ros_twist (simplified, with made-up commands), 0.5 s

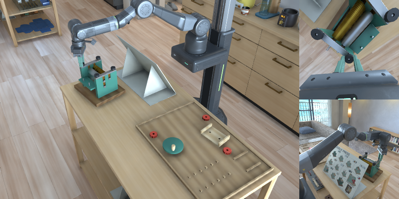R 806 -125 179, 1 0 -100, 57 82 0, 25. Base. Camera 1240 1306 1073, -41 -66 -63, -85 53 0

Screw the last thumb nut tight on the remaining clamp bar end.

twist: {linear: {x: -0.002, y: 0.000, z: 0.000}, angular: {x: 0.00, y: 0.00, z: -1.91}}
gripper: {position: 0.017}
cmd_vel: {linear: {x: 0.000, y: 0.000}, angular: {z: 0.000}}
